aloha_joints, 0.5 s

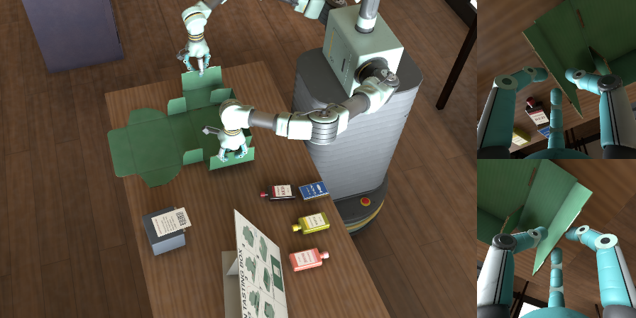R joints 106 32 -107 73 -100 99 -83, 595 -213 124, 0 11 -99, 1 -99 -11, 28, tips 0 -22 147, 19 11 146, -19 12 146. L joints 108 34 -111 74 -97 96 -82, 592 227 122, 0 -11 -99, 1 -99 11, 29, tips 0 23 146, 20 -11 146, -19 -11 147. Torso joints 246. Base. Camera 906 1322 1586, -18 -58 -80, -96 29 1
[1.889, 0.588, -1.943, 1.299, -1.689, 1.671, -1.431, 0.20, 0.000, 0.023, 0.146, 0.020, -0.011, 0.146, -0.019, -0.011, 0.147, 1.851, 0.565, -1.866, 1.281, -1.753, 1.726, -1.441, 0.20, 0.000, -0.022, 0.147, 0.019, 0.011, 0.146, -0.019, 0.012, 0.146, 0.246, 0.000, 0.000, 0.000]

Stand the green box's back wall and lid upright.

[1.941, 0.578, -1.949, 1.270, -1.676, 1.733, -1.478, 0.20, 0.000, 0.023, 0.146, 0.020, -0.011, 0.146, -0.019, -0.011, 0.147, 1.900, 0.556, -1.873, 1.253, -1.740, 1.781, -1.485, 0.20, 0.000, -0.022, 0.147, 0.018, 0.012, 0.146, -0.019, 0.012, 0.146, 0.246, 0.000, 0.000, 0.000]
